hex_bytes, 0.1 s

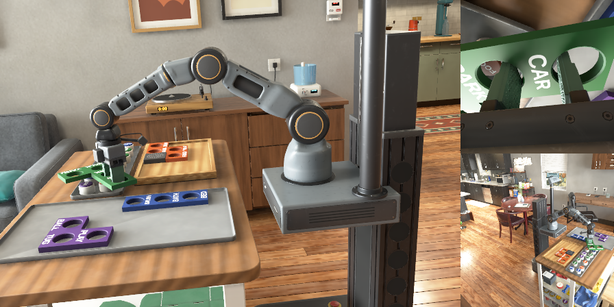R -380 424 1240, -1 100 1, 61 1 -79, 42. Base. Camera 1291, -2 29 96, 100 7 0

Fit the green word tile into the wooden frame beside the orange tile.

8B077E8008058129EAA33800800800
